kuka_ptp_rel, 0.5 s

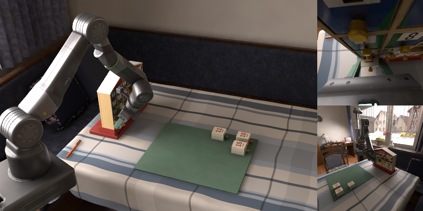R joints 3 59 78 36 64 -136, 538 43 82, -20 54 -82, 94 35 0, 53. Torso joints 499. Base. Camera -463 -1225 1134, 60 61 -52, 69 -72 -5

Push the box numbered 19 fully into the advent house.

PTP_REL {A1 1.81, A2 0.75, A3 -1.77, A4 -1.12, A5 1.56, A6 -0.45}
GRIP(52.5)
